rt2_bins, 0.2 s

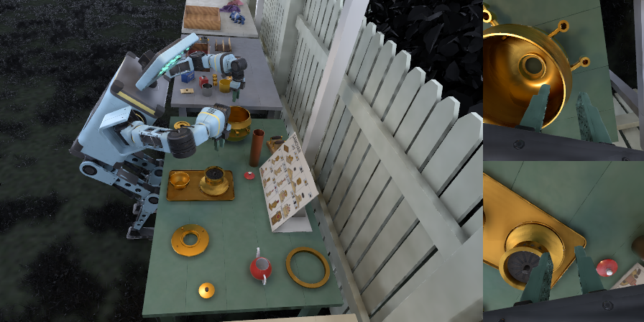R 495 -190 177, 0 0 -100, 68 73 0, 29. L 604 214 222, -1 -1 -100, 46 89 -1, 35. Base. Camera 418 -1372 1155, 12 73 -67, 99 -8 9

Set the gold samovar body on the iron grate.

0 137 168 135 127 128 131 188 153 120 128 128 128 106 175 128 128 128
